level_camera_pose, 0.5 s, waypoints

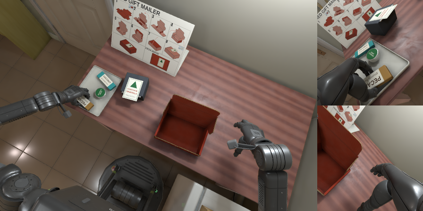R 311 743 87, -6 99 -16, 22 17 96, 96, tips 15 -12 123, 21 105 124, 4 106 126, -13 107 121, -28 104 102. L -391 956 316, 0 100 0, -64 0 -76, 38, tips 15 -20 124, 24 -72 126, 6 -73 125, -10 -41 61, -21 -40 55. Base. Camera 1870, 1 96 29, 100 -1 0
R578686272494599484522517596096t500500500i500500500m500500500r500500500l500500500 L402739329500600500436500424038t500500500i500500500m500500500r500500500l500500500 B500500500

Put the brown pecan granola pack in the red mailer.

L412716325500600500435500424023t500496499i500503500m500501500
